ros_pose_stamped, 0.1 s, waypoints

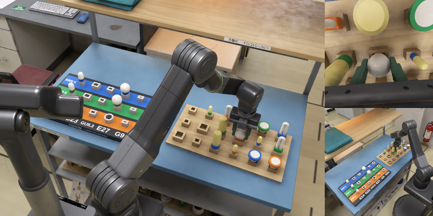R 572 -303 915, 0 0 -100, -5 -100 0, 43. Base. Camera -411 -335 1997, 66 25 -71, 36 -93 1
pose: {position: {x: 0.5719, y: -0.3032, z: 0.9148}, orientation: {x: -1.000, y: 0.023, z: 0.002, w: 0.001}}
gripper: {position: 0.0431}
base: {forward: 0.0000, left: 0.0000, turn_left: 0.000}

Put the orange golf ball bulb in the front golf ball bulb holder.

pose: {position: {x: 0.5725, y: -0.3033, z: 0.9376}, orientation: {x: -1.000, y: 0.023, z: -0.001, w: 0.000}}
gripper: {position: 0.0334}
